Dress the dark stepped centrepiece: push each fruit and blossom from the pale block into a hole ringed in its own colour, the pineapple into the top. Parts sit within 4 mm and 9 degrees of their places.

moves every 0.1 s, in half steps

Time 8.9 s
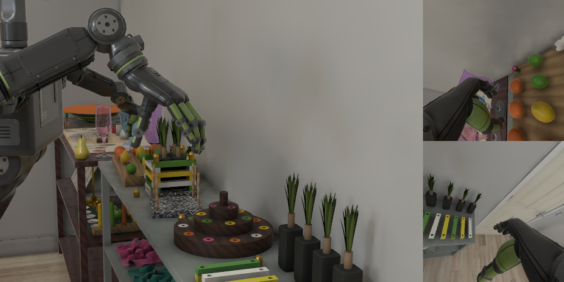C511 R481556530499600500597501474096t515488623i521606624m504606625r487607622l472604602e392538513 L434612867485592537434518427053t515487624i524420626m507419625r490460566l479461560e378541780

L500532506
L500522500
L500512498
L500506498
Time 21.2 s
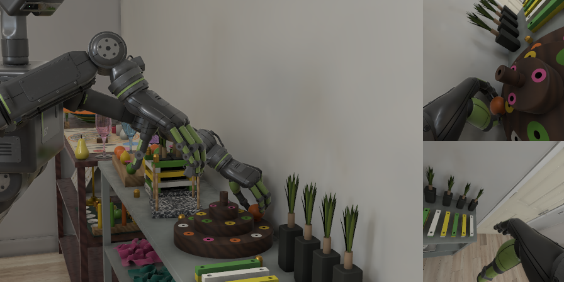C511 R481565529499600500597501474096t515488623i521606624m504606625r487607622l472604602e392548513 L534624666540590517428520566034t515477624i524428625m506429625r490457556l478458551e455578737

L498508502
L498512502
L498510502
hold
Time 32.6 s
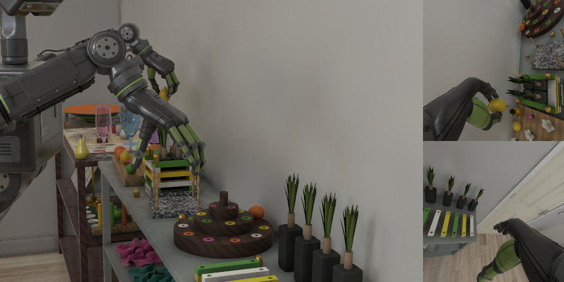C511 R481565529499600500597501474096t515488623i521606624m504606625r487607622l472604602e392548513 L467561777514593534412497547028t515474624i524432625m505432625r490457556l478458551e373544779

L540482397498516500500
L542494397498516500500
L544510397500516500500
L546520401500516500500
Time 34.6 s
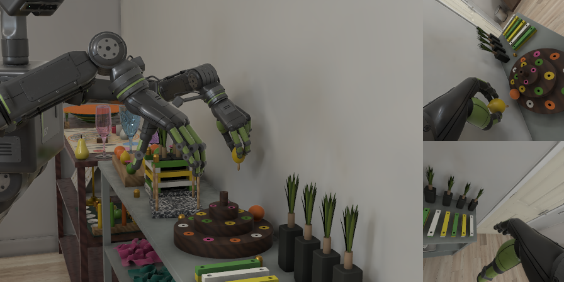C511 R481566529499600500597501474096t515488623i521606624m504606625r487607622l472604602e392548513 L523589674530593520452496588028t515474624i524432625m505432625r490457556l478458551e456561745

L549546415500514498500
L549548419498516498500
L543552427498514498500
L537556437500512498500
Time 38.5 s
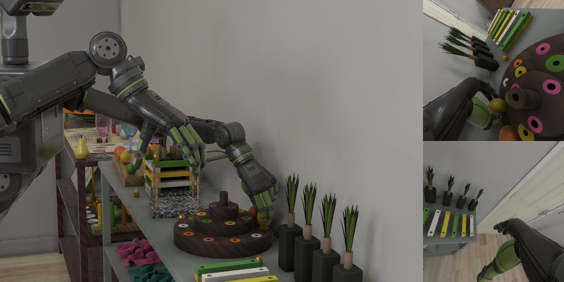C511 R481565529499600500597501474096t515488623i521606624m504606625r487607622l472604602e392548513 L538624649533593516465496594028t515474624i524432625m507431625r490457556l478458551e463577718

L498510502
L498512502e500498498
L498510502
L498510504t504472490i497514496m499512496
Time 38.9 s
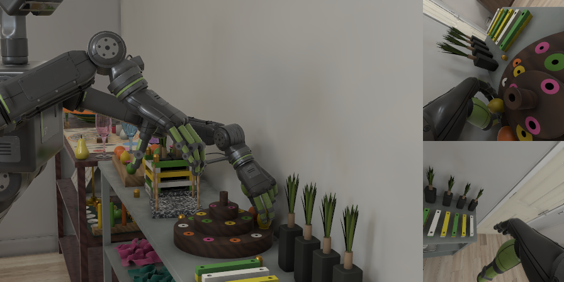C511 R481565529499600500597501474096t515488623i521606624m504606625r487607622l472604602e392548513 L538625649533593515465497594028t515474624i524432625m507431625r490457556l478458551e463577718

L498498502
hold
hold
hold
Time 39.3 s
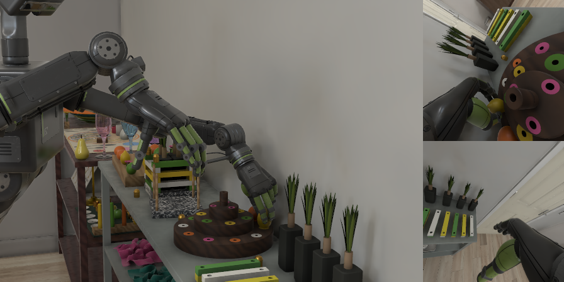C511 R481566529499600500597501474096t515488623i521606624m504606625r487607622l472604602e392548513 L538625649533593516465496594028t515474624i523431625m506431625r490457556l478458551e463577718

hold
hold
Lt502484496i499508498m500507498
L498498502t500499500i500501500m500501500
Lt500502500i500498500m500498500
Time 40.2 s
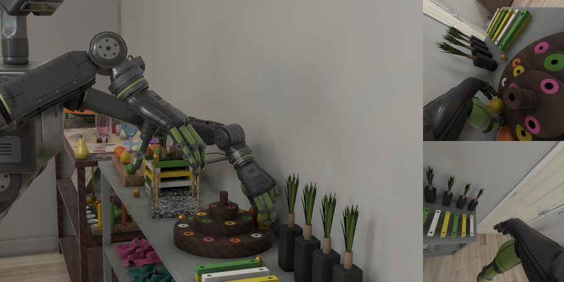C511 R481565529499600500597501474096t515488623i521606624m504606625r487607622l472604602e392548513 L538625649533593516465496594048t515485624i523421625m506422625r490459559l478460553e463577719

L500474502t500501500m501499500r500501506l500500504
L498462502500500500500l500500502
L496454504i501501500m500501500r500500504l500500502
L490442516500498500500r500500502
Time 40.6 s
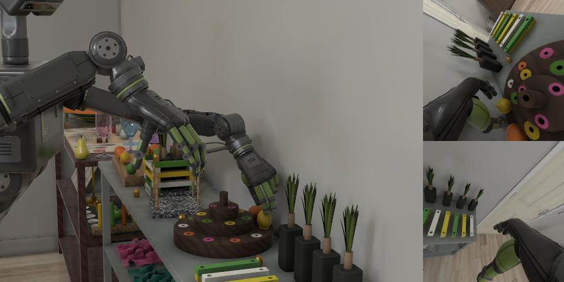C511 R481565529499600500597501474096t515488623i521606624m504606625r487607622l472604602e392548513 L537617650532593516465496594047t515484624i524422625m506422625r490460564l478460557e464574720

L481434532498494502500r500500502
L467432555496490502500l500500502
L457434573496488502500
L451442583498486502500
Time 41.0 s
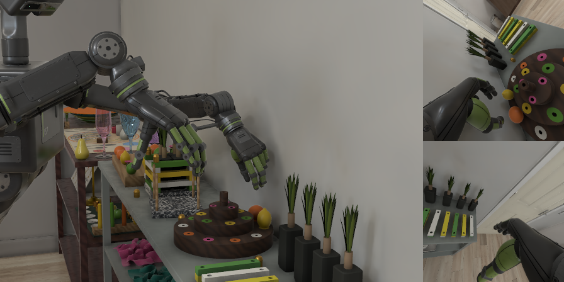C511 R481565529499600500597501474096t515488623i521606624m504606625r487607622l472604602e392548513 L530603662531594516458498591047t515484624i524422625m506422625r490459566l478460559e461569732

L446448587498486504500
L446454589496486504500l501501500
L446456589496486504500
L444458591498486504500e445472579
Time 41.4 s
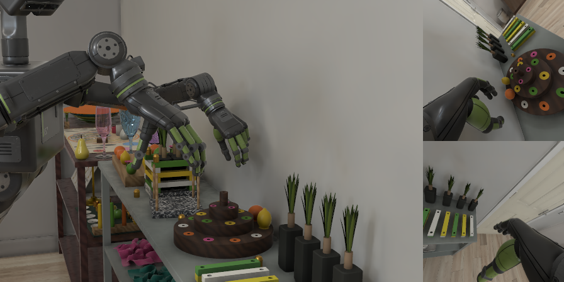C511 R481565529499600500597501474096t515488623i521606624m504606625r487607622l472604602e392548513 L520594678528595516450500587047t515484624i524422625m506422625r490459566l479461559e451566750

L444462593498486504500e441472573
L444462595496486504500
L444464595496486504500
L446466595496488504500
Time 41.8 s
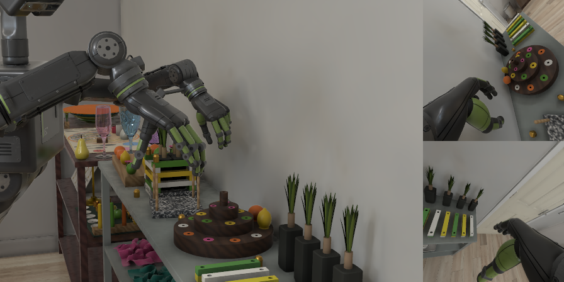C511 R481565529499600500597501474096t515488623i521606624m504606625r487607622l472604602e392548513 L506586700524596517440501580047t515484624i524422625m506422625r490459566l479461559e437560765

L446466595498488504500
L446468593498486504500
L444468595496486504500
L446468595496486502500
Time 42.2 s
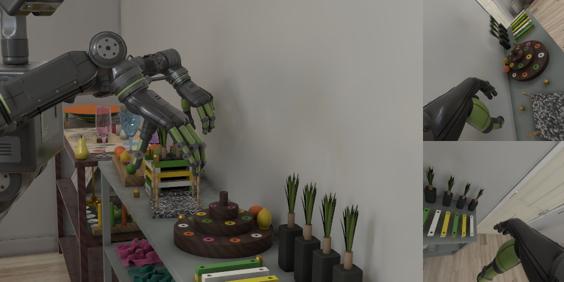C511 R481565529499600500597501474096t515488623i521606624m504606625r487607622l472604602e392548513 L496580717521596516434502575047t515484624i524422625m506422625r490459566l479461559e417555776

L446470595498486502500
L446472595498488504500
L448472595496488504500
L450472597496486504500
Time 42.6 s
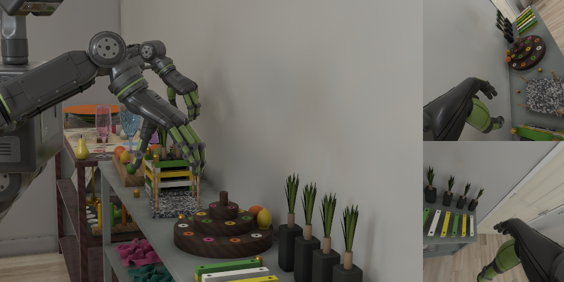C511 R481565529499600500597501474096t515488623i521606624m504606625r487607622l472604602e392548513 L483573740517597516426502567047t515484624i524422625m506422625r490459566l479461559e396547781

L450474599498486502500
L450478597498488502500e422478495
L452480599498488502500e434484491
L454484601496486504500e444492491
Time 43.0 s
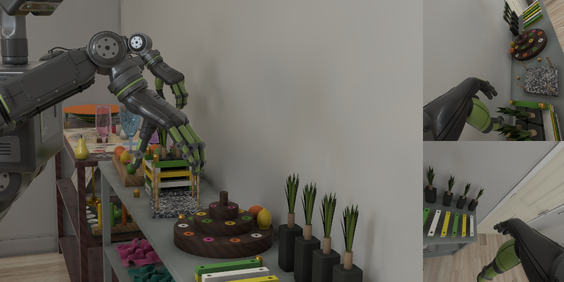C511 R481565529499600500597501474096t515488623i521606624m504606625r487607622l472604602e392548513 L472569761515598515420503560047t515484624i524422625m506422625r490459566l479461559e378541779

L454492601496486504500e450490489
L456502601498486502500e456492489
L458518599498488504500
R500498500 L460538589498488502500
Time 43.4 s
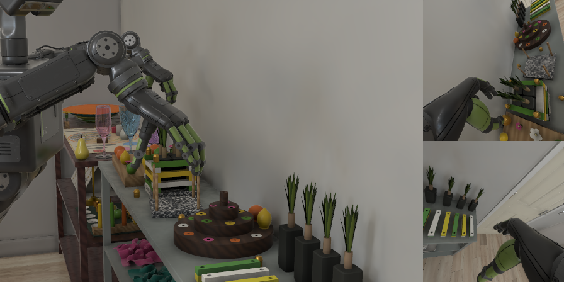C511 R481565529499600500597501474096t515488623i521606624m504606625r487607622l472604602e392548513 L463571783511598513414503552047t515484624i524422625m506422625r490459566l479461559e368540777

L463562575498488502500
L467584555498486502500
L471598538498486504500
L480604522498488504500
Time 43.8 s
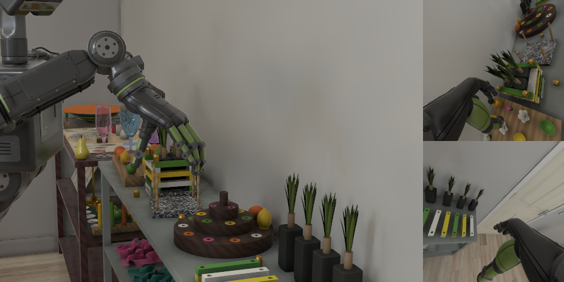C511 R481565529499600500597501474096t515488623i521606624m504606625r487607622l472604602e392548513 L456590793508599512410502543047t515484624i524422625m506422625r490459566l479461559e362541775

L486606514498488502500
L490602508498488502500
L492592504498490502500
L496576500500492500500
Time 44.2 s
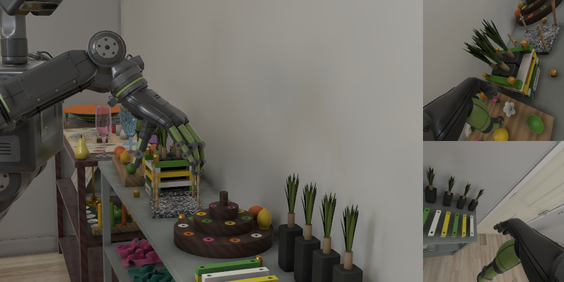C511 R481565529499600500597501474096t515488623i521606624m504606625r487607622l472604602e392548513 L454612795506599510407502536047t515484624i524422625m506422625r490459566l479461559e363543776

L498558500
L500540498
L500528498
L500518498
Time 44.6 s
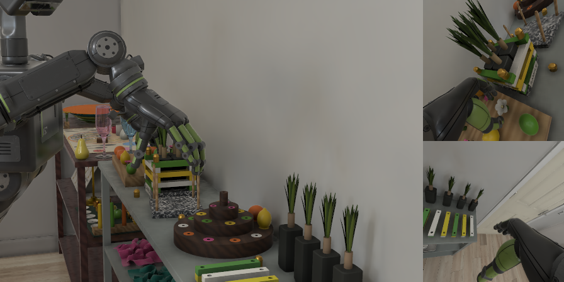C511 R481565529499600500597501474096t515488623i521606624m504606625r487607622l472604602e392548513 L454620795506599511406502535047t515484624i524422625m506422625r490459566l479461559e365544776

L500510500
hold
hold
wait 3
L502500498
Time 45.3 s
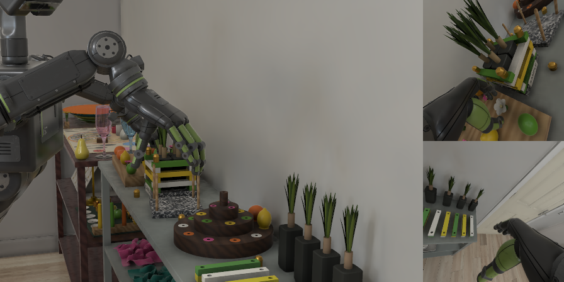C511 R481565529499600500597501474096t515488623i521606624m504606625r487607622l472604602e392548513 L454621795506599511406502535047t515484624i524422625m506422625r490459566l479461559e365545777

L502500496
hold
hold
hold
L502510500t500502500i500497500m500497500
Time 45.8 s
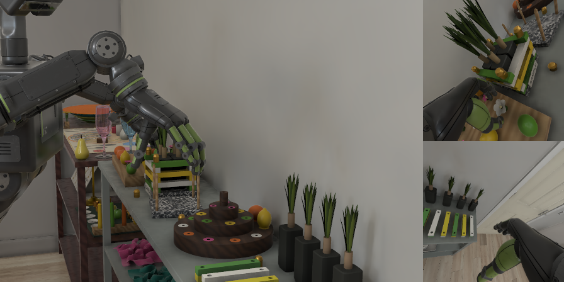C511 R481565529499600500597501474096t515488623i521606624m504606625r487607622l472604602e392548513 L454621795506599511406502535047t515484624i524422625m506422625r490459566l479461559e365545777

L502520500
L502526500m500498500
L500524500
L502516498
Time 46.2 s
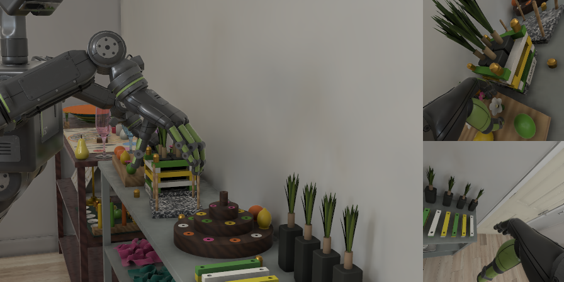C511 R481565529499600500597501474096t515488623i521606624m504606625r487607622l472604602e392548513 L454626795506599511406502535051t515486624i524420625m506420625r490459566l479461559e367546777

L500508498
hold
hold
hold
Lt500495500i500505500m500505500
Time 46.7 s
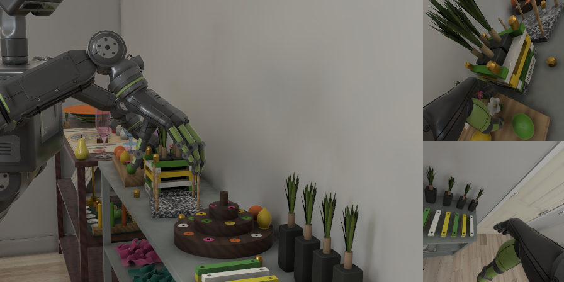C511 R481565529499600500597501474096t515488623i521606624m504606625r487607622l472604602e392548513 L454628795506599511406502535051t515486624i524420625m506420625r490459566l479461559e368546777

L500498500500502500500
Lt500495500i500505500m500505500
Lt500496500i500505500m500505500
Lt500496500i500505500m500505500
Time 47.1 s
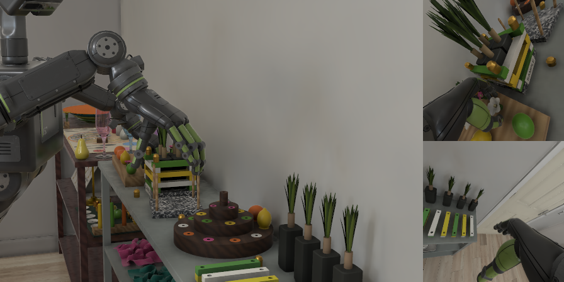C511 R481565529499600500597501474096t515488623i521606624m504606625r487607622l472604602e392548513 L454628795506599511407502535038t515480624i524427625m506427625r490459566l479461559e368547777

Lt500496500i500505500m500505500
Lt500496500i500505500m500505500
Lt500496500i500505500m500505500
Lt500496500i500505500m500505500
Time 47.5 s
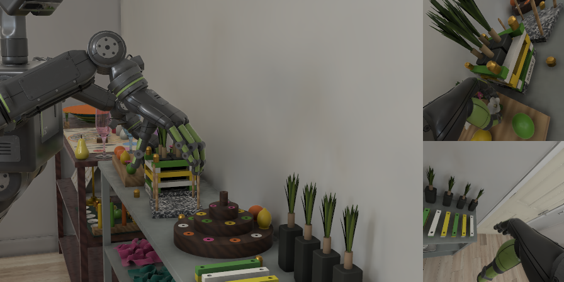C511 R481565529499600500597501474096t515488623i521606624m504606625r487607622l472604602e392548513 L454628795506599511407502535029t515476624i524432625m506432625r490459566l479461559e368547777

Lt500496500i500505500m500505500
Lt500495500i500505500m500505500
Lt500495500i500505500m500506500
Lt500500499i500505500m500501500
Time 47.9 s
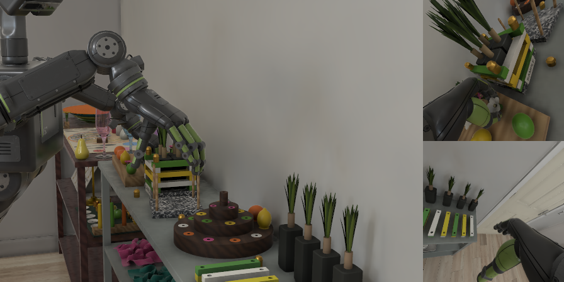C511 R481565529499600500597501474096t515488623i521606624m504606625r487607622l472604602e392548513 L454628795506599511407502535019t515472625i524438626m506438626r490459566l479461559e368547777

Lt500501500i499506500
Lt500495499i499502499m500503499
Lt501488498i499502499m500506498r500500498l500499499
L502490500t501487497r500500497l501500497
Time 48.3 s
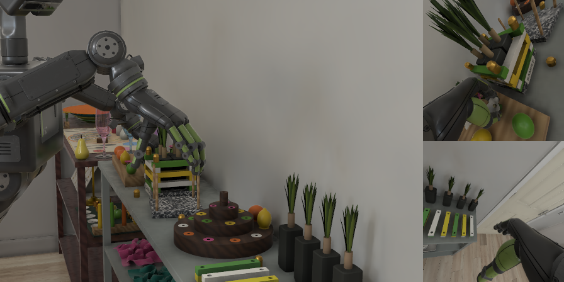C511 R481565529499600500597501474096t515488623i521606624m504606625r487607622l472604602e392548513 L454628795506599511407502535016t515471624i524440625m506439626r490459565l479461559e368547777

L502480500t501488497i499504499m500506498l501500497
L500468498i499505498r500500497l501500497
L500456498i499506498m499507497r500500497l500500497
L494440496500504502500
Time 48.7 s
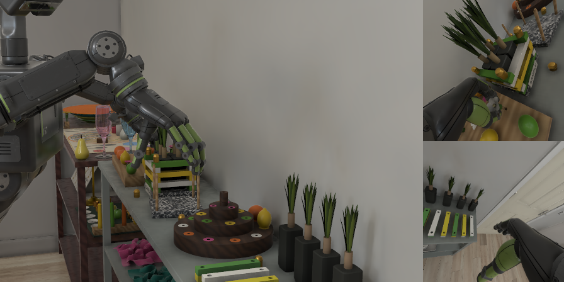C511 R481565529499600500597501474096t515488623i521606624m504606625r487607622l472604602e392548513 L454620795506599511407502536014t516469624i524440625m506440625r490460561l479461555e366545777

L486426492500510502500t500490497r500500497l500500498
L470418479498516500500t500489497l500499498
L455416465498522500500t500489497r500499497
L449418449500524500500t500487497i499506498m500508497l500499498
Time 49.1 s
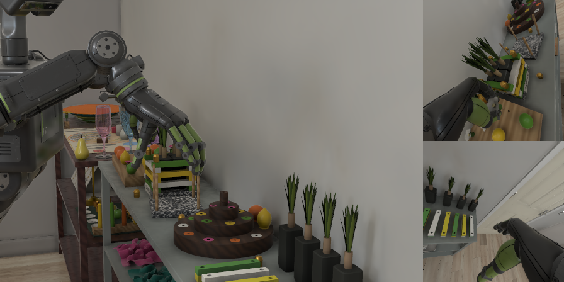C511 R481565529499600500597501474096t515488623i521606624m504606625r487607622l472604602e392548513 L447603789507599510412502548014t515469624i524441625m506440625r490459558l479460553e357542773

L451424435500524500500
L467430421498522500500r499499499l500499499
L487436414498522500500t501487496
L510448406498522500500
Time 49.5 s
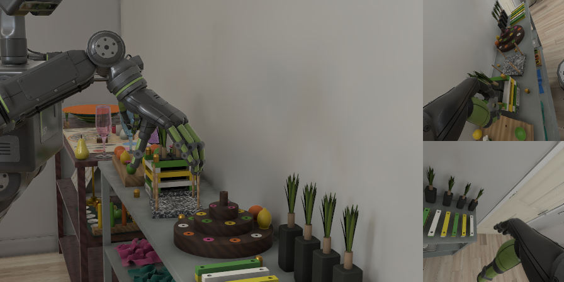C511 R480565529499600500597501474096t515488623i521606624m504606625r487607622l472604602e392548513 L441590775509599509420502560013t515468624i524441625m506440625r490458557l478459551e348539768

L526460402498522502500r500499499l500499499
L536472399498522502500
L538484399498520500500
L540494397498518500500
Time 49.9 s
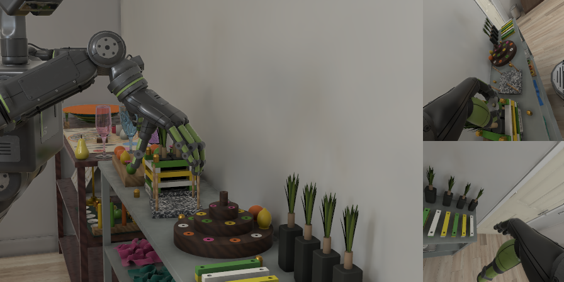C511 R481565529499600500597501474096t515488623i521606624m504606625r487607622l472604602e392548513 L448583751510599507432501573013t515468624i524441625m506440625r490458556l478458550e354537771

L540502397498518500500
L540508397498520500500
L542512399498518498500
L540516399500518498500
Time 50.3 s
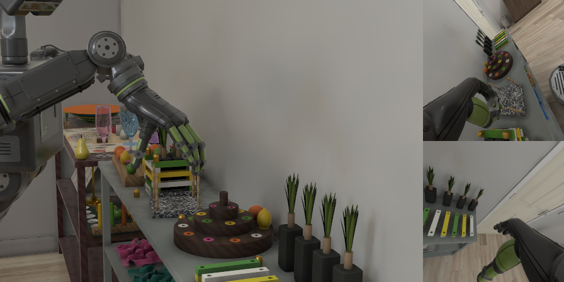C511 R481565529499600500597501474096t515488623i521606624m504606625r487607622l472604602e392548513 L456585731510599506441501581013t515468624i524441625m506440625r490458556l478458550e371539778

L540520399500518500500
L538522401498516500500
L538524401498516500500
L536526401500516498500
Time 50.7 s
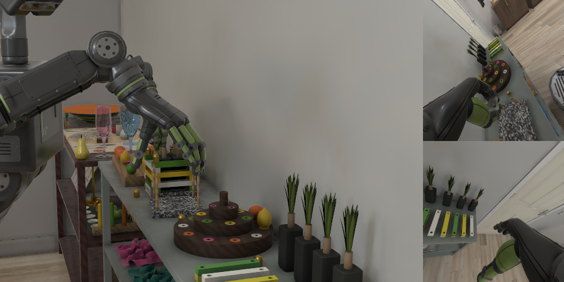C511 R481565529499600500597501474096t515488623i521606624m504606625r487607622l472604602e392548513 L466591707511599504453501588013t515468624i524441625m506440625r490458556l478458550e396547781

L536528401500514498500
L536528401500514500500e623548466
L536530403500514500500e615542456
L536532403500514498500e609544442
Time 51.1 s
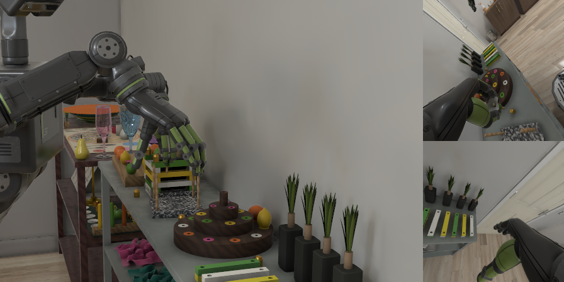C511 R481565529499600500597501474096t515488623i521606624m504606625r487607622l472604602e392548513 L475597686511599504462501593013t515468624i524441625m506440625r490458556l478458550e423558773

L534534405498514498500t500488497r500499500
L534536405498512498500
L532538407498512498500
L530540412500510498500
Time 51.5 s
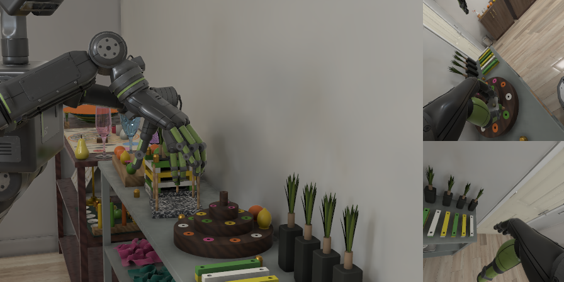C511 R481565529499600500597501474096t515488623i521606624m504606625r487607622l472604602e392548513 L482604667512599502470502595013t515468624i524441625m506440625r490457556l478458550e442568759

L527542422500510500500
L519540442
L513538462498502498500
L504532484
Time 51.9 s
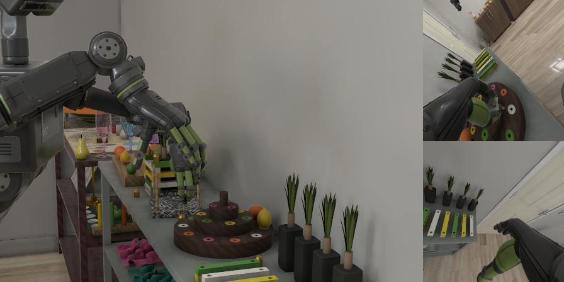C511 R481565529499600500597501474096t515488623i521606624m504606625r487607622l472604602e392548513 L487614653512599502474501597013t515468624i524441625m506440625r490457556l478458550e450574747

L500524498
L498516502
L498510502
L498504502
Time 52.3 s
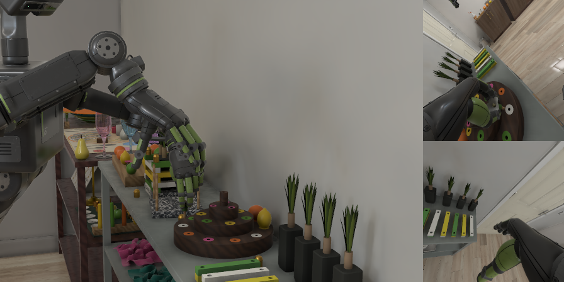C511 R481565529499600500597501474096t515488623i521606624m504606625r487607622l472604602e392548513 L487618653512599502474502597013t515468624i524441625m506440625r490457556l478458550e450577746

hold
hold
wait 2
L498498504
L496498504
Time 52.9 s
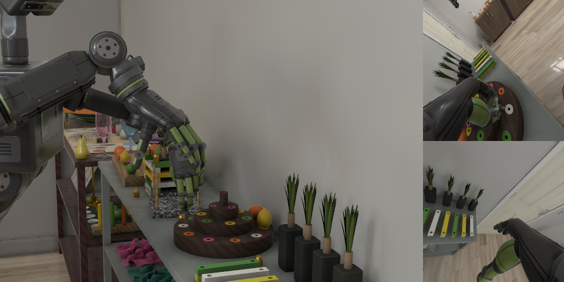C511 R481565529499600500597501474096t515488623i521606624m504606625r487607622l472604602e392548513 L487618653512599502474502597013t515468624i524441625m506440625r490457556l478458550e450577746

hold
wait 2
L498500502
L496504502
L496508502
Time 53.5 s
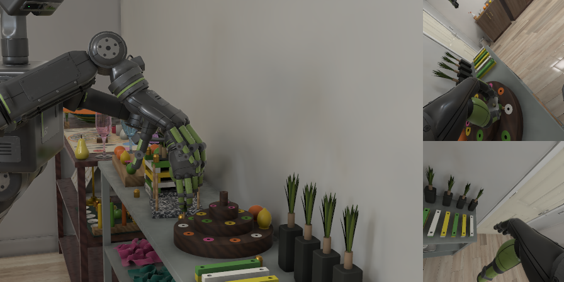C511 R481565529499600500597501474096t515488623i521606624m504606625r487607622l472604602e392548513 L487619653512599502474502597013t515468624i524441625m506440625r490457556l478458550e449577747

L496508502
L496510502m500509496
L496510502
L498510502
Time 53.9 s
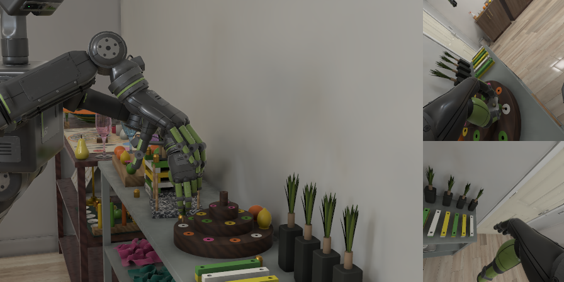C511 R481565529499600500597501474096t515488623i521606624m504606625r487607622l472604602e392548513 L486621653512599501474502597013t515469624i524441625m506440625r490457556l478458550e449578747

L498510502
L498510502
L500508502
L500508502
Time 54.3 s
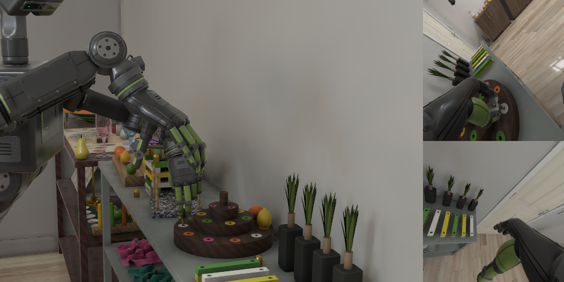C511 R481565529499600500597501474096t515488623i521606624m504606625r487607622l472604602e392548513 L486623654512599502474502597013t515469624i524441625m506440625r490457556l478458550e448579747

L500508502
L498512502
L498512502
L498512504
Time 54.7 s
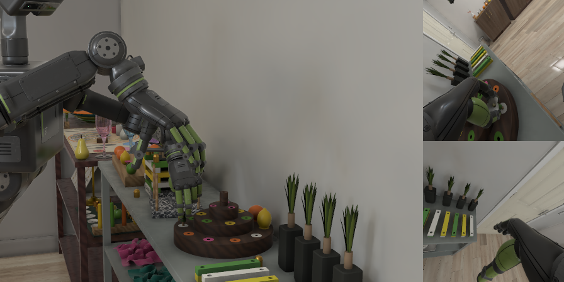C511 R481565529499600500597501474096t515488623i521606624m504606625r487607622l472604602e392548513 L486625653512599501474502597013t515468624i524441625m506440625r490457556l478458550e448580746

L498512504
L498512502
L498512502
L498512502
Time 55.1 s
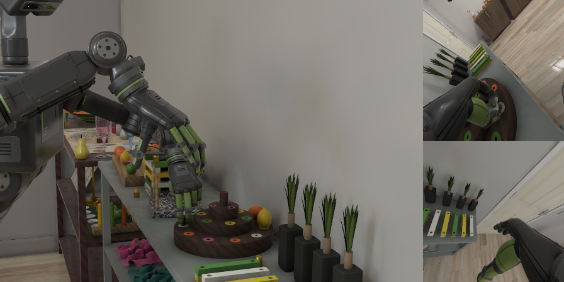C511 R481565529499600500597501474096t515488623i521606624m504606625r487607622l472604602e392548513 L486628653512599501474502597013t515468624i524441625m506440625r490457556l478458550e447581746

L498512502e502498500
L498512504
L500512504
L500510502
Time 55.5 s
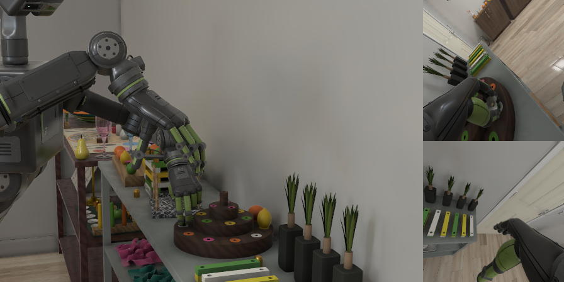C511 R481565529499600500597501474096t515488623i521606624m504606625r487607622l472604602e392548513 L486630653512599501474502597008t514466623i523443624m506443624r490457556l478458550e447581746

hold
L498498502
hold
hold
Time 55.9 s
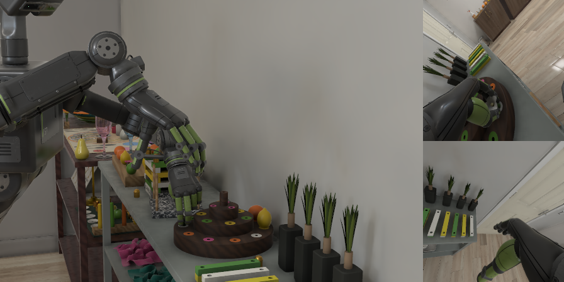C511 R481565529499600500597501474096t515488623i521606624m504606625r487607622l472604602e392548513 L486630654512599502474502597008t514465623i523443624m506443624r490457556l478458550e448581746

hold
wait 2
L500498502t501495499i500503499m500503499
Lt500499500i500501500m500501500
Lt500502500i500498500m500498500
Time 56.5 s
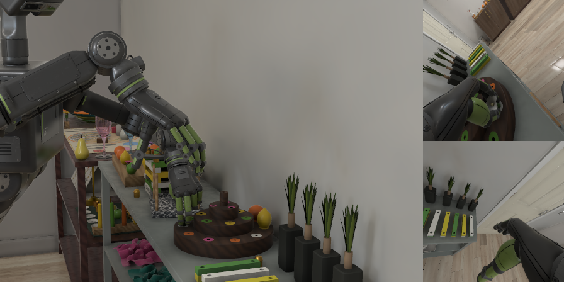C511 R481565529499600500597501474096t515488623i521606624m504606625r487607622l472604602e392548513 L486630654512599502474502597009t514466624i524442624m506442624r490457556l478458550e448581746

Lt500504500i500495500m500496500
Lt500511500i501487500m500487500r500501502l500501501
Lt500521501i500478501m500478501r500500504l501502505
Lt500516501i500483501m500482501r500501504l500501504
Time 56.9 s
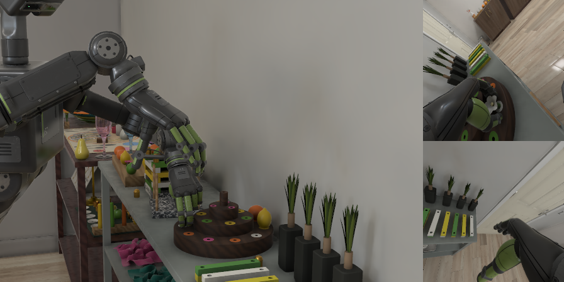C511 R481565529499600500597501474096t515488623i521606624m504606625r487607622l472604602e392548513 L486630654512599502474502597041t514481624i524425625m506425625r490457559l478460553e448581746

L498496502m500490501r500503504l501501506
L498488502r500503504
L498476502r500501504l501501504
L498464502t501500500r500499503
